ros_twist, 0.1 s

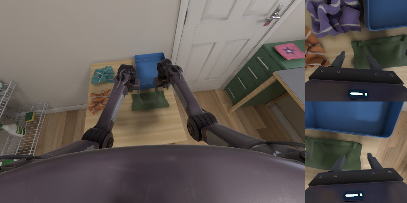R 591 -85 830, 0 0 -100, 32 -95 0, 70. L 568 111 829, 1 0 -100, -10 -100 0, 68. Base. Camera 123 -3 1509, 49 -2 -87, -4 -100 0

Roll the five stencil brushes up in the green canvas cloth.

right_twist: {linear: {x: -0.044, y: 0.012, z: -0.002}, angular: {x: -0.01, y: 0.00, z: 0.70}}
right_gripper: {position: 0.070}
left_twist: {linear: {x: -0.031, y: -0.031, z: 0.011}, angular: {x: 0.00, y: -0.03, z: -0.62}}
left_gripper: {position: 0.068}
cmd_vel: {linear: {x: 0.000, y: 0.000}, angular: {z: 0.00}}
